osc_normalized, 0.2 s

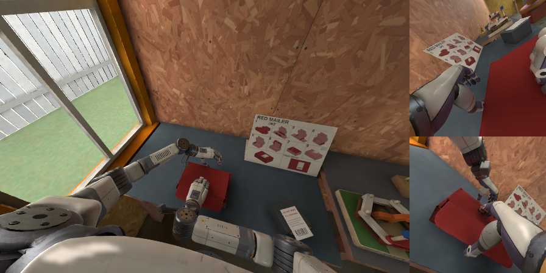R 369 134 88, 32 1 -95, 95 2 32, 96, tips 15 -13 122, 21 106 124, 4 106 125, -13 107 122, -28 103 103. L 555 98 71, 4 -38 -93, -33 87 -37, 52, tips 14 -14 124, 21 -80 126, 4 -80 125, -13 -81 122, -27 -83 109. Camera 127 23 749, 67 20 -72, 28 -96 0

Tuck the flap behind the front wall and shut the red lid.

[0.060, -0.002, 0.033, 0.000, 0.000, 0.000, -1.00, 0.000, 0.010, -0.004, 0.000, 0.000, 0.000, 0.000, 0.000, 0.000, 0.000, 0.000, 0.000, 0.000, 0.000, 0.000, 0.000, 0.000, 0.000, 0.000, 0.000, 0.000, -0.08, 0.000, 0.000, 0.000, 0.000, 0.000, 0.000, 0.000, 0.000, 0.000, 0.000, 0.000, 0.000, 0.000, 0.000, 0.000]
